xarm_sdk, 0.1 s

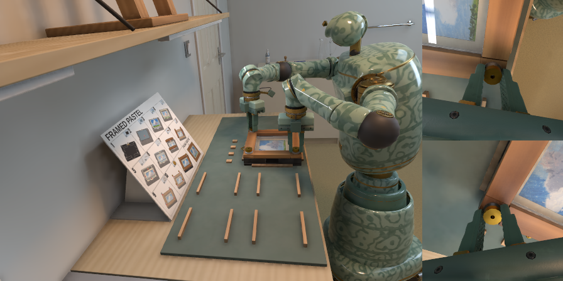R 531 125 70, 1 2 -100, -62 78 0, 23. L 371 323 69, -1 -1 -100, -100 7 1, 23. Base. Camera 433 1290 531, 21 -89 -40, -98 -19 -10
right.set_servo_cartesian([530.8, 125.4, 70.0, 179.7, 1.2, -141.5])
right.set_gripper_position(179)
left.set_servo_cartesian([370.6, 323.1, 69.0, 179.3, -0.7, -93.9])
left.set_gripper_position(174)
base.move(0.0, 0.0, 0.0)

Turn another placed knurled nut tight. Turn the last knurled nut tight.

right.set_servo_cartesian([530.6, 125.0, 70.4, 179.2, 1.2, -141.5])
right.set_gripper_position(264)
left.set_servo_cartesian([370.3, 323.1, 68.4, 179.3, -0.7, -93.4])
left.set_gripper_position(259)
base.move(0.0, 0.1, 0.0)
